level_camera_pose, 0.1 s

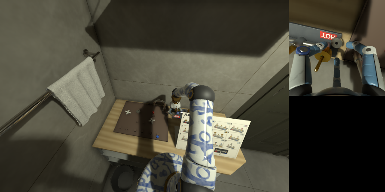R 272 760 561, 12 99 7, -87 7 49, 56, tips 0 -36 147, 31 18 146, -31 18 146. Base. Camera 833, 0 71 71, 100 0 0
R568690390512599507413507549056t500500500i500500500m500500500 B500500500

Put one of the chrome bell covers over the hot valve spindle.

R568692390512599507413507550055t500501500m501500500
